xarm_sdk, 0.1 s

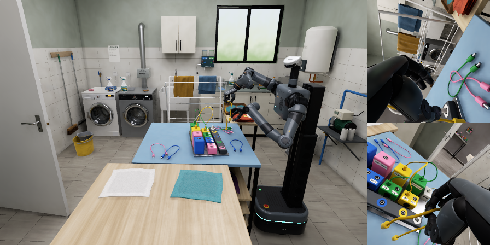R 545 44 286, 1 1 -100, 100 2 1, 0, tips 15 42 106, 24 46 107, 6 45 64, -14 42 56. L 492 3 152, 65 -5 -76, -23 94 -26, 45, tips 16 -16 123, 26 -77 125, 6 -78 125, -15 -78 121. Base. Camera 741 1763 736, 9 -94 -34, -100 -10 0
right.set_servo_cartesian([544.9, 43.6, 286.3, 179.6, -0.7, 91.1])
right.set_gripper_position(0)
right.move_thumb(14.5, 41.6, 105.7)
right.move_index(23.9, 46.2, 107.2)
right.move_middle(5.6, 45.1, 63.7)
right.move_ring(-13.5, 42.5, 56.4)
left.set_servo_cartesian([492.2, 3.1, 151.9, -161.3, 36.8, -154.8])
left.set_gripper_position(397)
left.move_thumb(16.4, -16.0, 123.3)
left.move_index(26.3, -77.2, 124.8)
left.move_middle(5.6, -77.5, 124.5)
left.move_ring(-15.3, -77.8, 121.3)
base.move(0.0, 0.0, 0.0)

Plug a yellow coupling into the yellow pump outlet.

right.set_servo_cartesian([544.8, 43.6, 286.5, 179.6, -0.7, 91.1])
right.move_thumb(19.4, 53.0, 99.4)
right.move_index(23.0, 34.7, 98.0)
right.move_middle(5.6, 45.2, 63.6)
right.move_ring(-13.3, 41.8, 57.1)
left.set_gripper_position(396)
left.move_thumb(16.5, -16.2, 123.3)
left.move_index(26.2, -77.4, 124.8)
left.move_middle(5.6, -77.0, 124.5)
left.move_ring(-15.2, -78.0, 121.3)
